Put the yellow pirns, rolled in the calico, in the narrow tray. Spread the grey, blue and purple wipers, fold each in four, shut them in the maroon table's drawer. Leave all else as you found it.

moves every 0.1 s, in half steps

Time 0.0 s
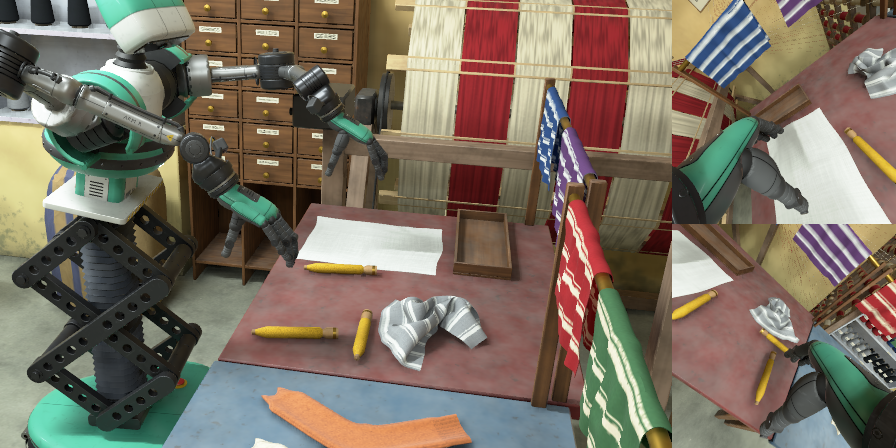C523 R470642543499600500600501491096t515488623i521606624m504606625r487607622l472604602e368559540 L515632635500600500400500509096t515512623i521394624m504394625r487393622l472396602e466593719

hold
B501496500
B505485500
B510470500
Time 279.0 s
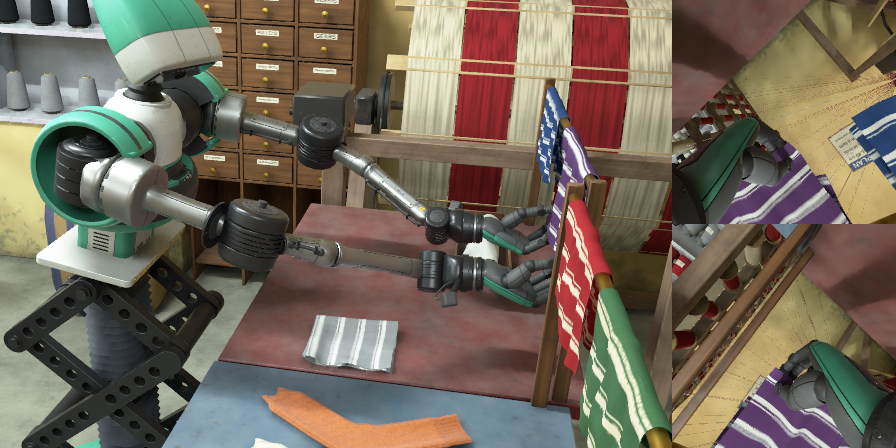C523 R599631517576436486563577489000t516543622i521556625m504554625r487552622l473554610e472616506 L609628571575436486437424512000t516458622i521444625m504445624r487448622l473446609e495614628

Ri500495499 Li500505498r500501500
Rt500505498m500498499r500499500l500499500 Lt501494498l500501500
hold
Ri500495498m500498499 Li500505498
hold
R497498499 L498498501m500501499
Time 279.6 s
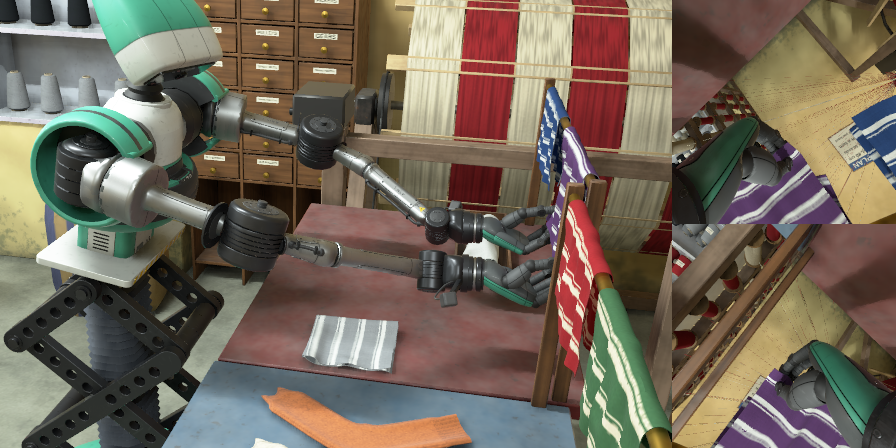C523 R599631517576436486563577489000t516542622i521556625m504553624r487551622l473553610e472616506 L609628571575436486437424512000t516457622i522444625m504446624r487449622l473447609e495614628

R493498499 L494498501
R485494501e498486479 L484496504501500502500
R476492506499500503500 L475494504500500504500m500501500
R464488505 L465490507e506476545
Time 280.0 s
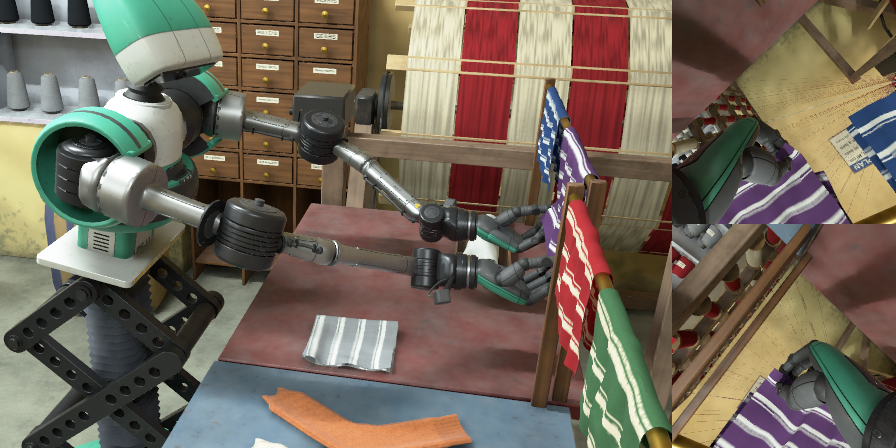C523 R595630518576437486562578489000t515543622i521555625m504552624r487551622l473553610e471614502 L605627572576437486438422512000t515457622i522445625m504446624r487449622l473447609e496612633

R455484508500500504500 L456486507502500504500
R448482509502500504500 L448484509502500504500
R446480509502500504500 L445480511501500506500
R444476510501500506500 L445476511500498509500
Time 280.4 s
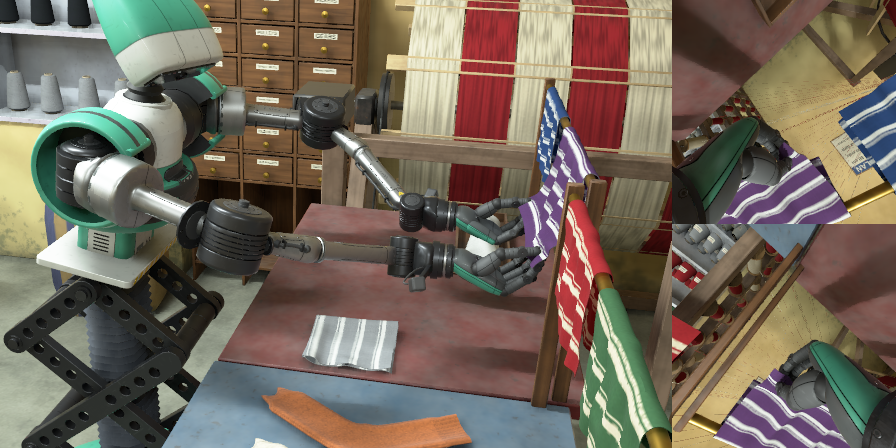C523 R585627519579440486559580489000t515543622i521555625m504552624r487551622l473553610e467610491 L595624574579440485441420511000t515457622i522445625m504446624r487449622l473447609e496607644

R444470510500502509500 L445468511500498509500
R444460510501502511500 L447460510501500511500
R446454509502500512500 L449450511502500512500
R447442508503500514500 L451440510504500516500
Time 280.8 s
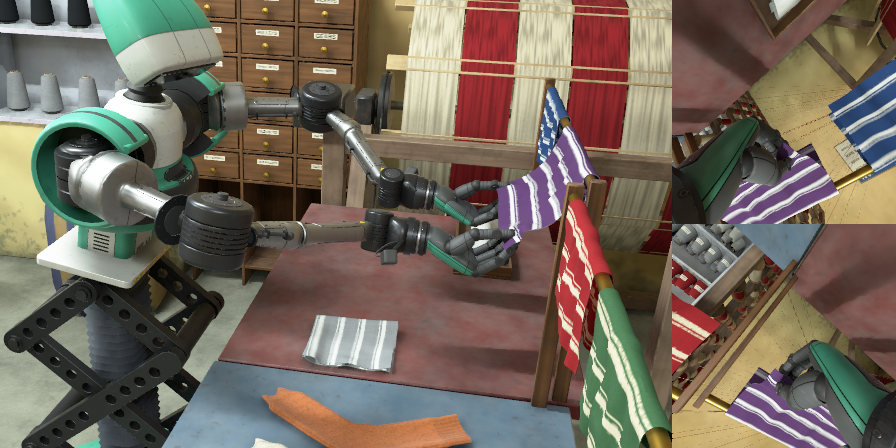C523 R574620521583447485552585490000t515543622i521555625m504552624r487551622l473553610e461604482 L585617576584448484449415510000t515456622i522445625m504446624r487449622l473447609e495600654

R452436508504500516500e475450470 L455436508502500517500e488446536
R454432507505500518500e474444473 L457432509502500517500
R455432506505500518500 L460432510503498519500
R458432506503500519500 L462434509504498520500
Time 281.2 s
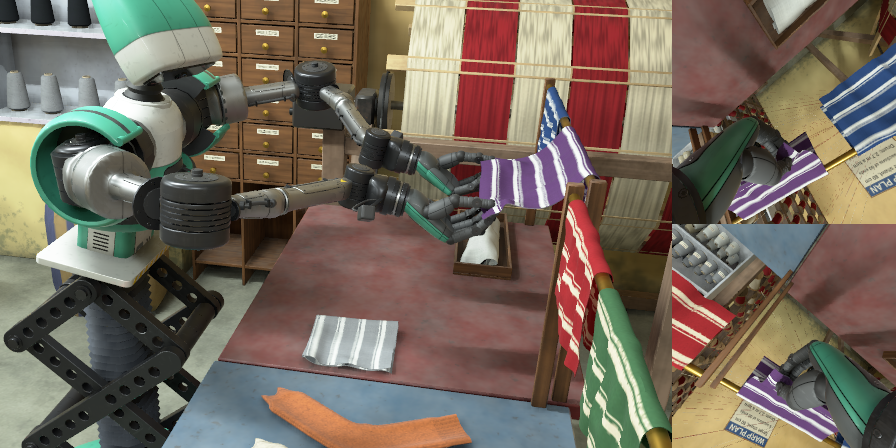C523 R564607522589458484541591493000t515543622i521555625m504552624r487551622l473553610e456594476 L576604578590459483460409507000t515456622i522445625m504446624r487449622l473447609e492590661

R463432506504500520500 L465432507504500520500
R466430504505502522500 L467430506502500521500
R468428504505502522500 L470430507503498523500
R472428506503500523500 L475430504503498523500
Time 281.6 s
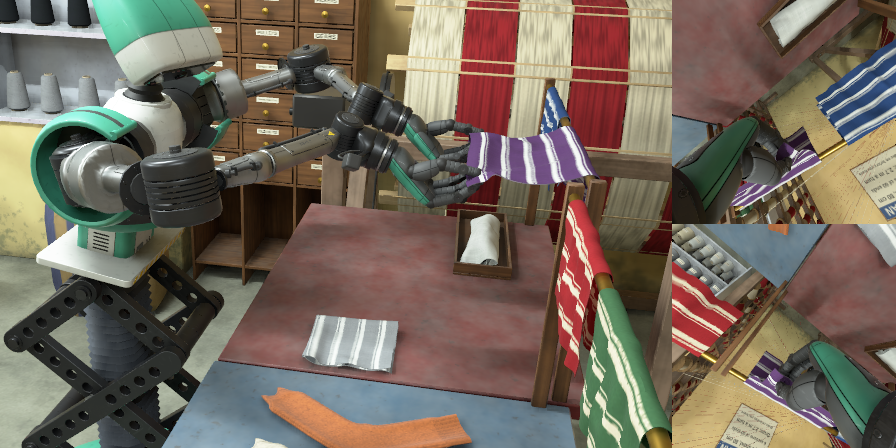C523 R558594523595473482527596495000t515543622i521555625m504552624r487551622l473553610e452585474 L569591580595474482475403504000t515456622i522445625m504446624r487449622l473447609e489581664

R475430504504500525500 L480430504503500523500
R479430502506500524500 L480432504503500523500
R480432504506500524500 L480434504504500525500
R480436504505500522500 L480438504503500523500
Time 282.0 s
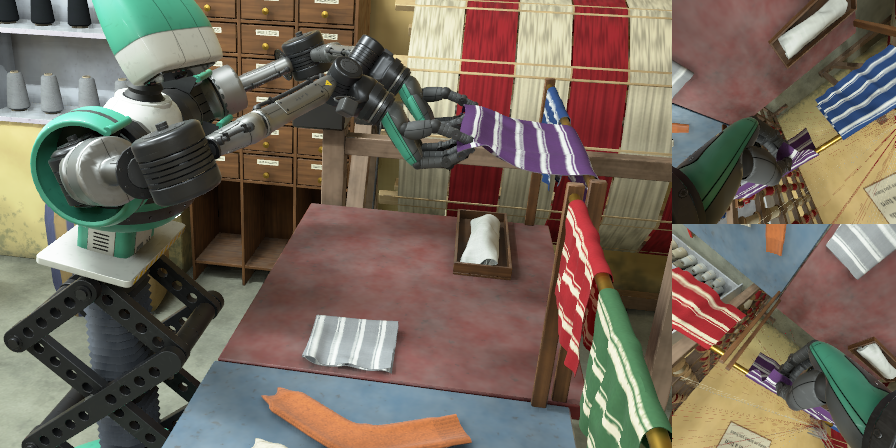C523 R553581524598490482510600498000t515543622i521555625m504552624r487551622l473553610e450577476 L565579581598491481491400502000t515456622i522445625m504446624r487449622l473447609e487574663

R477442503505500522500e498460517 L480442504504500520500e490464485
R472448503504500520500 L476452506503500519500
R471456504503500519500 L471458504503498519500
R469466505502500517500 L471466504502498517500
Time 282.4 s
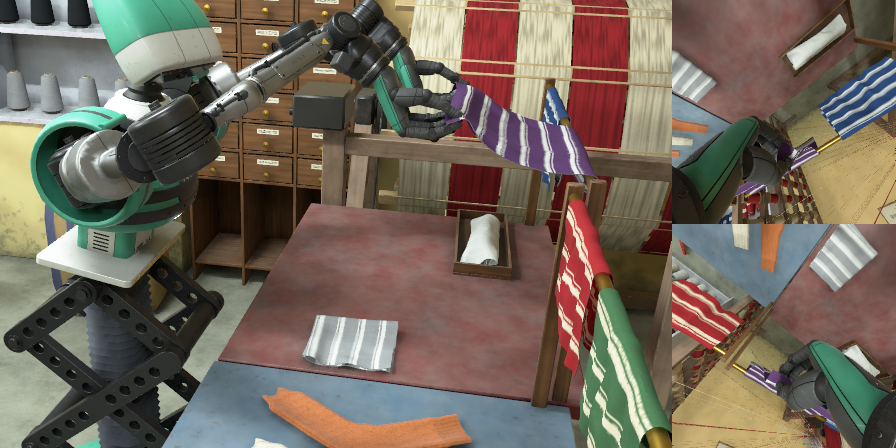C523 R548572525598504482496600501000t515543622i521555625m504552624r487551622l473553610e450571478 L560570582598505482505400499000t515456622i522445625m504446624r487449622l473447609e485568661

R471472504503500514500 L472472506503500514500
R473478505502500512500 L473480505501500511500
R478482505502502508500 L478482505502500508500
R482486505501502506500 L483486502501500506500
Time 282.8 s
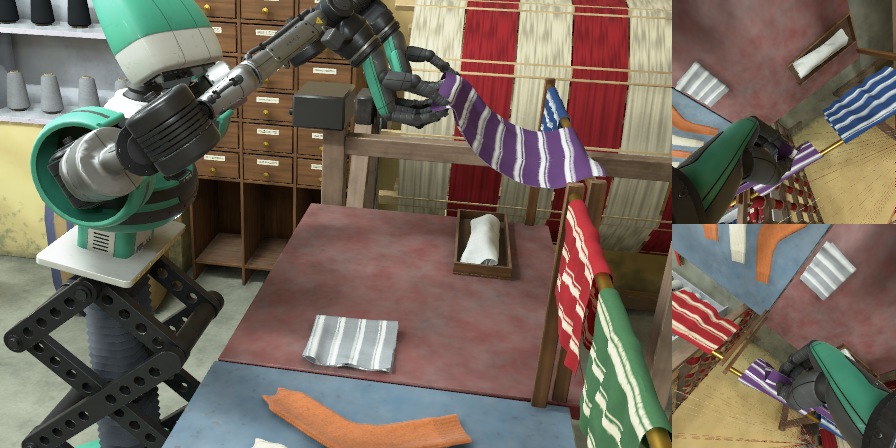C523 R543568526598512482488599502000t515543622i521555625m504552624r487551622l473553610e449568480 L555566583597512481512401498000t515456622i522445625m504446624r487449622l473447609e484565660

R488490502500500504500 L489490501
L494496501501498502500
L498498501501498502500
hold
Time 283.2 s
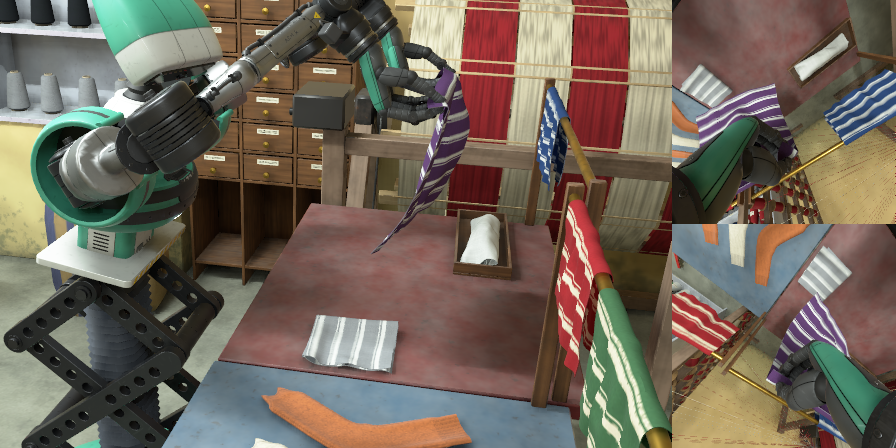C523 R542567526597514482486599502000t515543622i521555625m504552624r487551622l473553610e449567480 L554565583597514482514401497000t515457622i522445625m504446624r487449622l473447609e484564659

hold
hold
hold
hold
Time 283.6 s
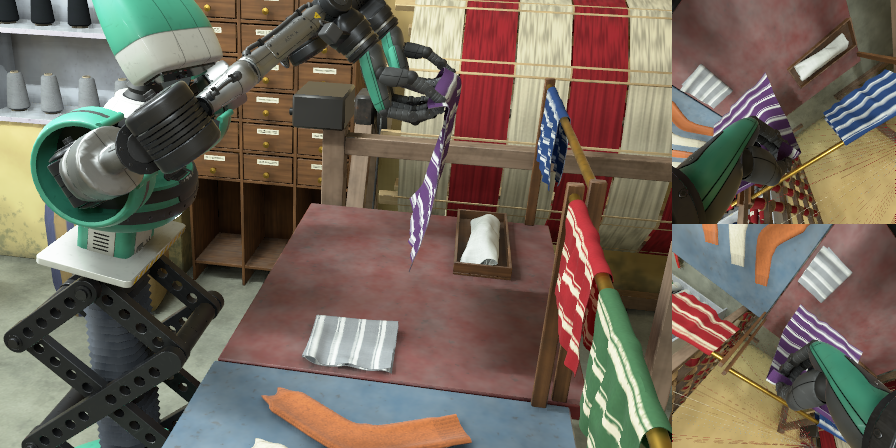C523 R542567526597514482486599502000t515543622i521555625m504552624r487551622l473553610e449567480 L554565583597514482514401497000t515457622i522445625m504446624r487449622l473447609e484564659

hold
hold
hold
hold
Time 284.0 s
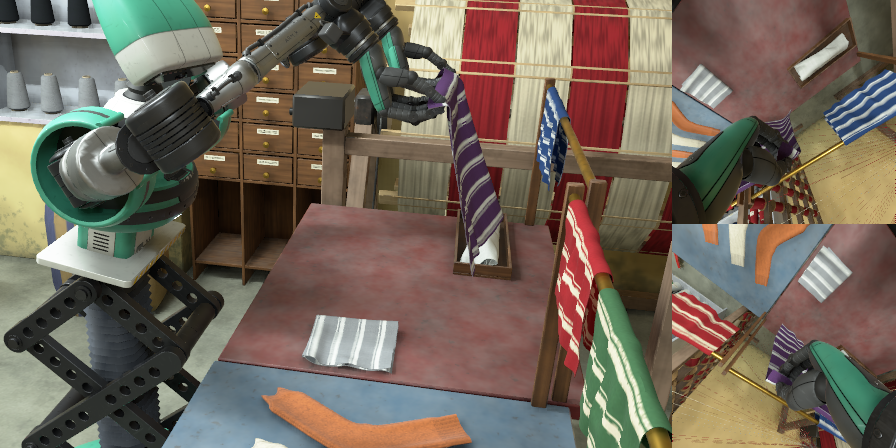C523 R542567526597514482486599502000t515543622i521555625m504552624r487551622l473553610e449567480 L554565583597514482514401497000t515457622i522445625m504446624r487449622l473447609e484564659

hold
hold
hold
hold
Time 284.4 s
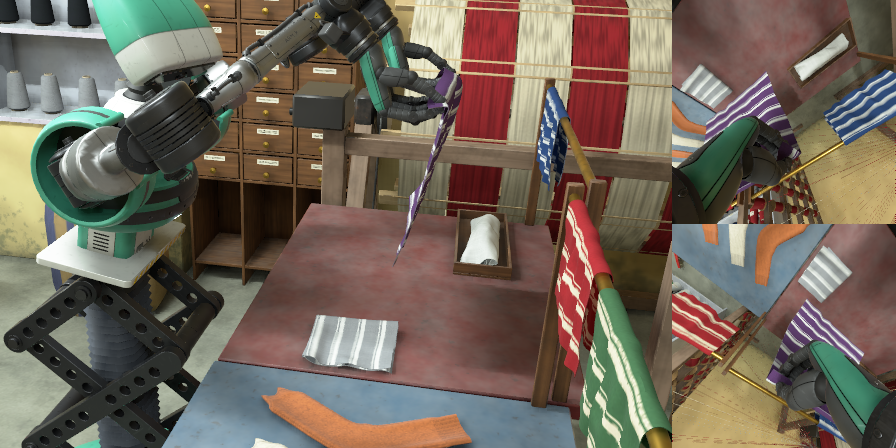C523 R542567526597514482486599502000t515543622i521555625m504552624r487551622l473553610e449567480 L554565583597514482514401497000t515457622i522445625m504446624r487449622l473447609e484564659

hold
hold
hold
hold
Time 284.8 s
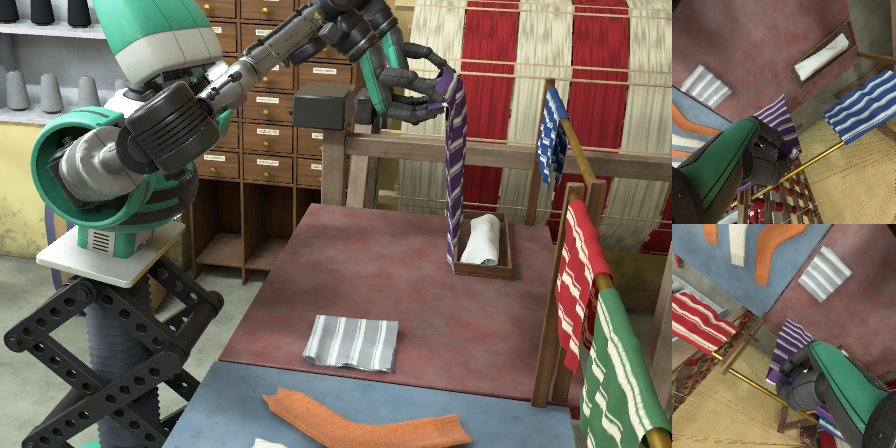C523 R542567526597514482486599502000t515543622i521555625m504552624r487551622l473553610e449567480 L554565583597514482514401497000t515457622i522445625m504446624r487449622l473447609e484564659

hold
hold
hold
hold
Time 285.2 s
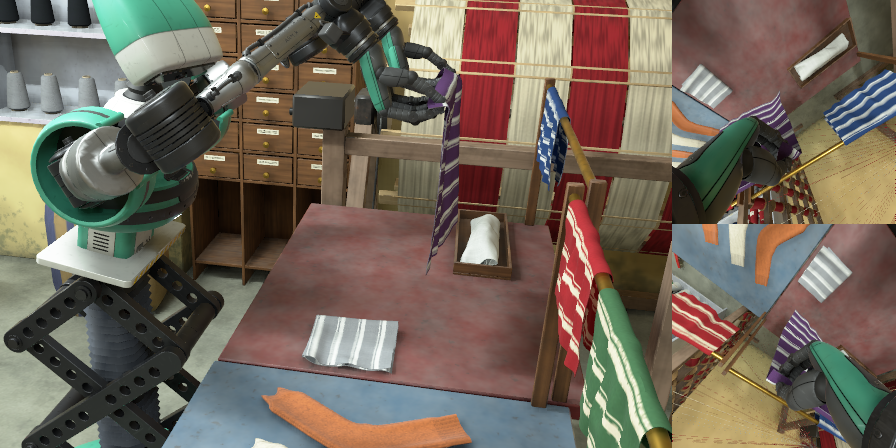C523 R542567526597514482486599502000t515543622i521555625m504552624r487551622l473553610e449567480 L554565583597514482514401497000t515457622i522445625m504446624r487449622l473447609e484564659

hold
B499501500
B494504500
B485510500
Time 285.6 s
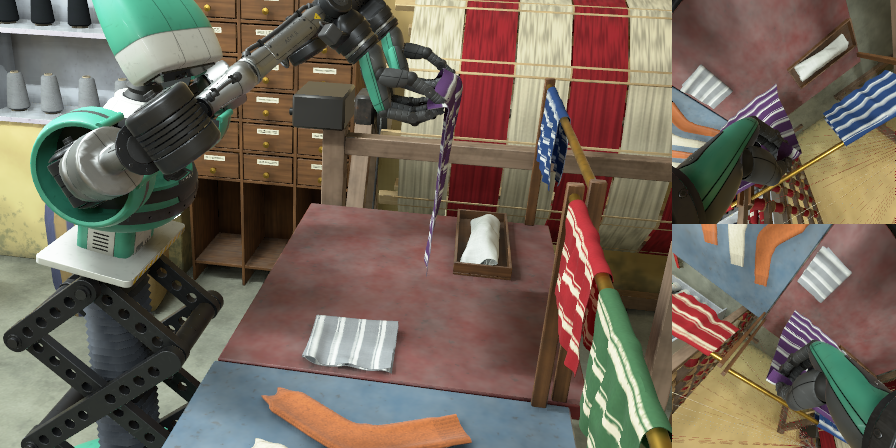C523 R541568526597514482486599503000t515543622i521555625m504552624r487551622l473553610e448567481 L554566583597514482514401497000t515457622i522445625m504446624r487449622l473447609e483564660

B474517500
B465523500
B459527501
B454531501
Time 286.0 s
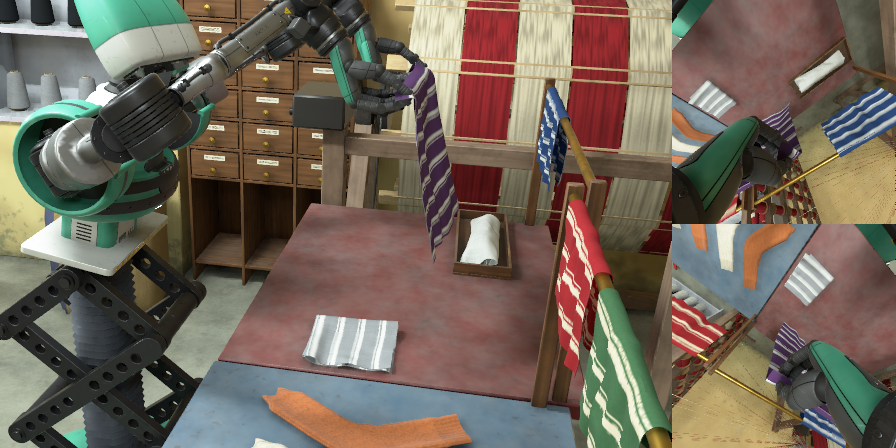C523 R528567540597514482487599502000t515543622i521555625m504552624r487551622l473553610e437567491 L540565597597514483514401497000t515457622i522445625m504446624r487449622l473447609e472564670

B451533501
B451533500
B454530500
B458528500
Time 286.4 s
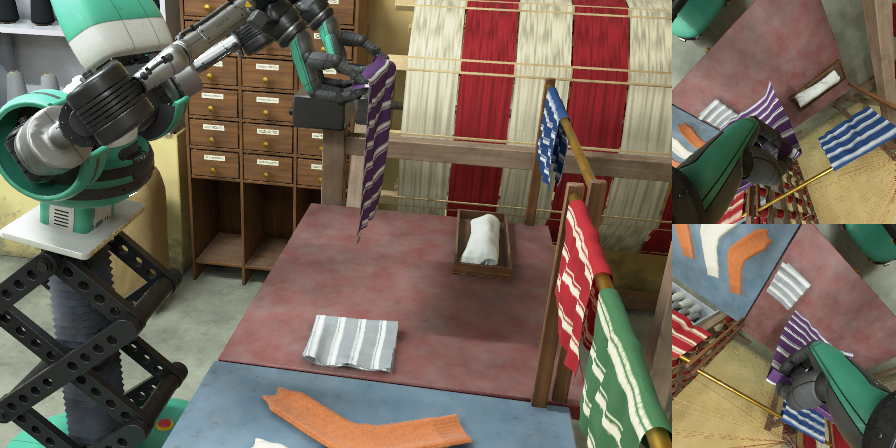C523 R511567556597514482487599502000t515543622i521555625m504552624r487551622l473553610e421567508 L523565613597514482514401498000t515457622i522445625m504446624r487449622l473447609e455564687

B464524501
B473518500
B483511500
hold
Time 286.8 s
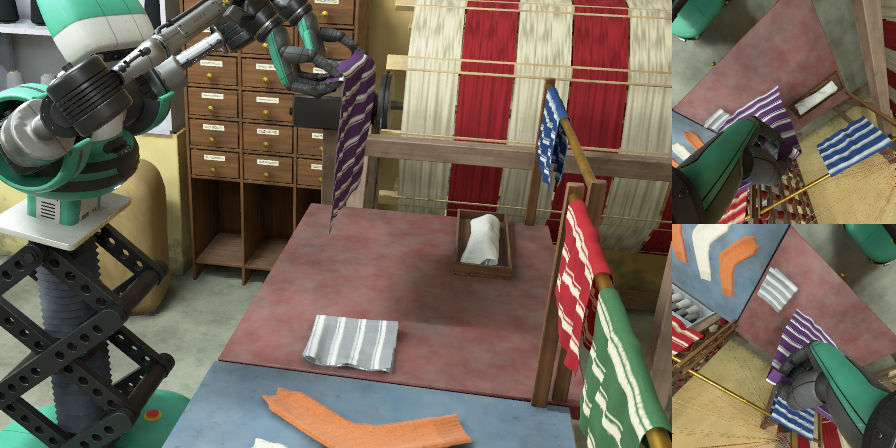C523 R502567565598513482487599502000t515543622i521555625m504552624r487551622l473553610e411567518 L514565622597514482513401498000t515457622i522445625m504446624r487449622l473447609e445564697

hold
hold
hold
hold
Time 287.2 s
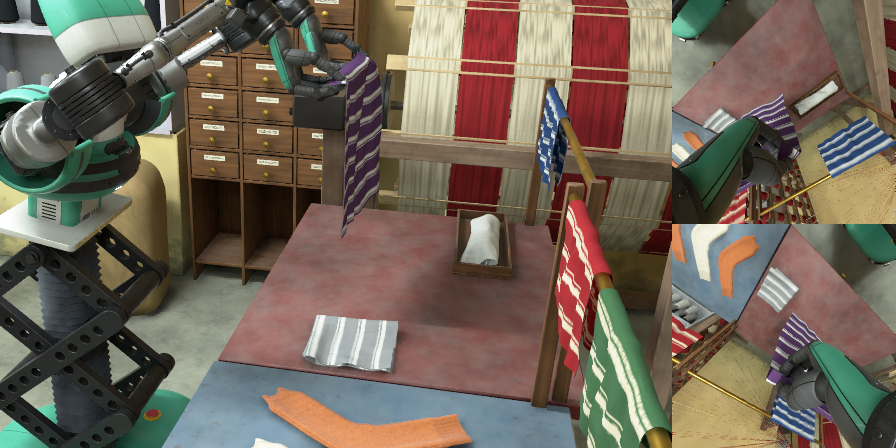C523 R503568564597514482486599502000t515543622i521555625m504552624r487551622l473553610e411567518 L516566621597514483514401497000t515457622i522445625m504446624r487449622l473447609e445564697

hold
hold
hold
hold
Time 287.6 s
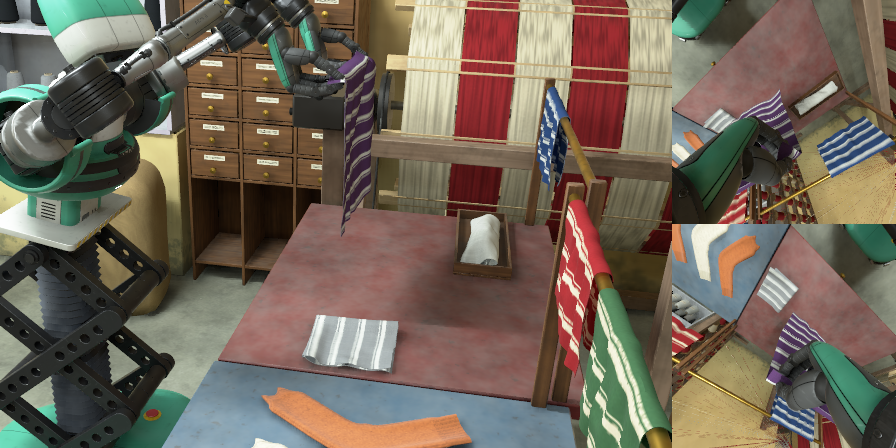C523 R503567564597514482486599502000t515543622i521555625m504552624r487551622l473553610e411567518 L515565621597514483514401497000t515457622i522445625m504446624r487449622l473447609e445564697

hold
hold
hold
hold
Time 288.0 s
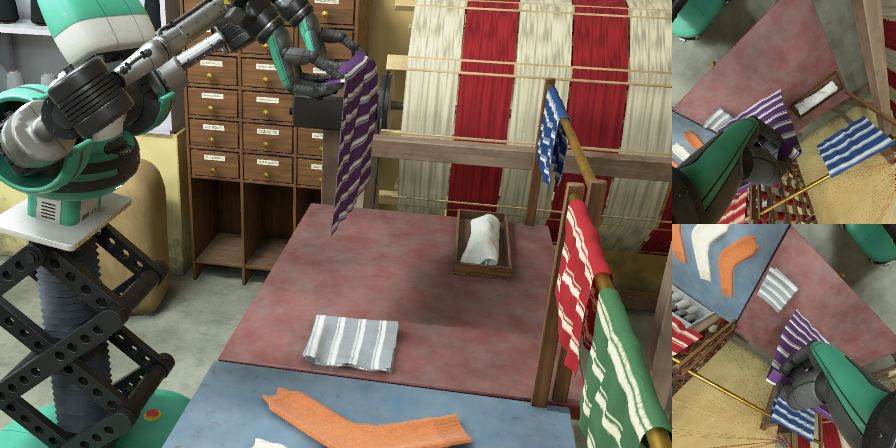C523 R503567564597514482486599502000t515543622i521555625m504552624r487551622l473553610e411567518 L515565621597514483514401497000t515457622i522445625m504446624r487449622l473447609e445564697

hold
hold
hold
hold
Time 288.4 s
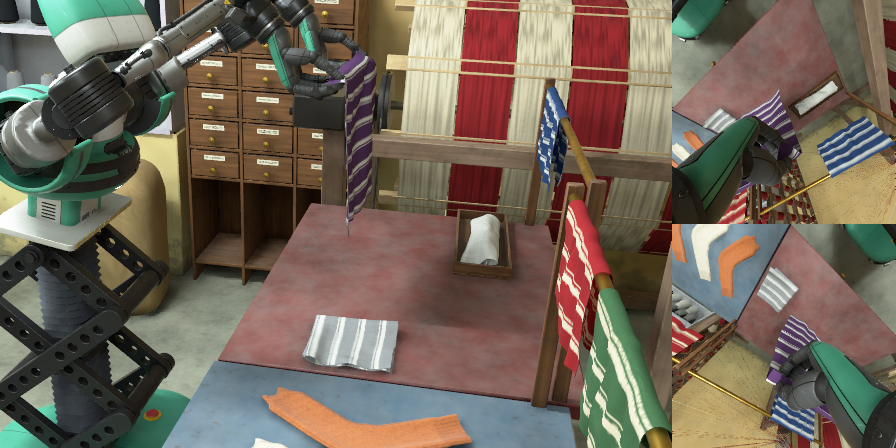C523 R503567564597514482486599502000t515543622i521555625m504552624r487551622l473553610e411567518 L515565621597514483514401497000t515457622i522445625m504446624r487449622l473447609e445564697

hold
hold
hold
hold
